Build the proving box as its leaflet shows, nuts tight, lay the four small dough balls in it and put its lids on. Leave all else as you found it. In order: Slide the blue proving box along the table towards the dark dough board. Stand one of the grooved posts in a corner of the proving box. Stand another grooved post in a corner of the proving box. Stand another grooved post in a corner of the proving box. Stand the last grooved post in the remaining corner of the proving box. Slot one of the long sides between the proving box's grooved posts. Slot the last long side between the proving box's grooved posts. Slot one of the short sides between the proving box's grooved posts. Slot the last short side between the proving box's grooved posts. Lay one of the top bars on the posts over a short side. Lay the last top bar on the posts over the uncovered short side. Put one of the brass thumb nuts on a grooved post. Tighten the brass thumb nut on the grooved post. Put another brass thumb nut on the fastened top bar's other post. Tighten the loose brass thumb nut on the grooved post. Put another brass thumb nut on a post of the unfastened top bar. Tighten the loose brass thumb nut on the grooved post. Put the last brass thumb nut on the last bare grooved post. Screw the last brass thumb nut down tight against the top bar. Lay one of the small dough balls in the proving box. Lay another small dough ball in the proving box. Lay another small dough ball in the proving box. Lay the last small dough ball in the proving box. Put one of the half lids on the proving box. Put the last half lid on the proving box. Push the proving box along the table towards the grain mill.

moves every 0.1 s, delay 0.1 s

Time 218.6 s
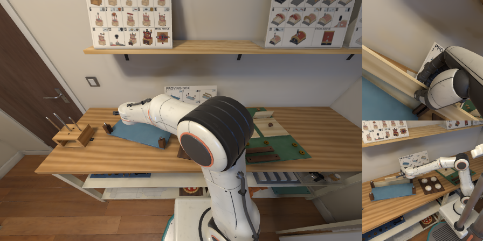C544 R450635401509594533522466592003t521555676i534579678m509580677r486560580l469559572e511541284 E500544

R435499480504504500500
R435499479504504500500
R440500481505503500500
R446501483504503501500
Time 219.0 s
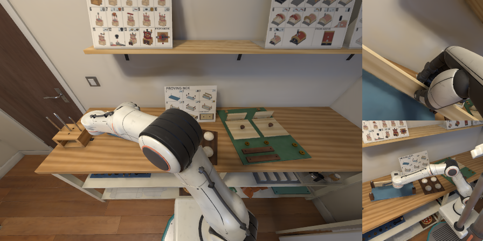C544 R422635394512592538528460587003t521555676i534579678m509580677r486560580l469559572e492551287 E500544

R459504487503502501500
R475508491502501500500
R489507496
R497502499
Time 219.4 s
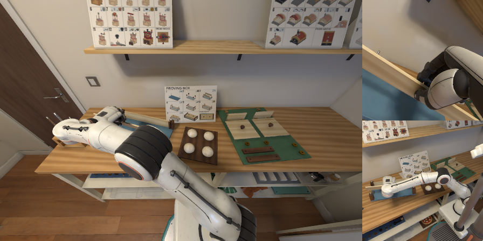C544 R405636389514590541531456584003t521555676i534579678m509580677r486560580l469559572e478563288 E500544

hold
hold
hold
hold
